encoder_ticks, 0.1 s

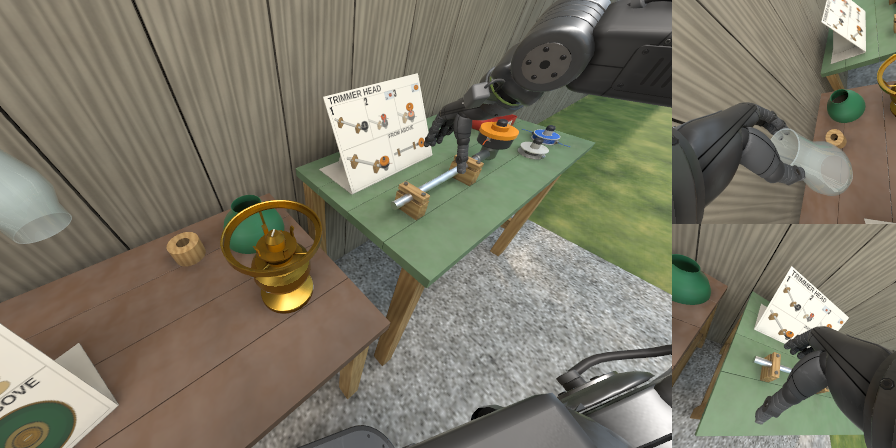R joints -4 119 19 116 100 -58 38, 469 -328 1061, 0 0 -100, 100 0 0, 81, tips 13 -10 103, 18 89 104, 3 90 105, -11 90 102, -24 88 86. L joints 143 52 -118 67 120 -79 -12, 550 357 1188, 0 0 -100, -91 42 0, 47, tips 12 -7 105, 20 -67 106, 5 -67 106, -9 -36 47, -18 -35 43. Torso joints 613. Base. Camera 131 -23 1287, 68 -20 -70, -28 -96 0
2000,3404,2266,3367,3189,1385,2482,81,13,-10,103,18,89,104,3,90,105,-11,90,102,-24,88,86,3672,2644,700,2814,3417,1145,1913,47,12,-7,105,20,-67,106,5,-67,106,-9,-36,47,-18,-35,43,613,0,0,2048

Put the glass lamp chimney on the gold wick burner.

2001,3403,2265,3367,3189,1385,2482,81,13,-10,103,18,89,104,3,90,105,-11,90,102,-24,88,86,3677,2569,706,2819,3488,1153,1904,31,15,-40,97,18,-53,103,5,-51,101,-9,-36,47,-18,-35,44,613,0,0,2048
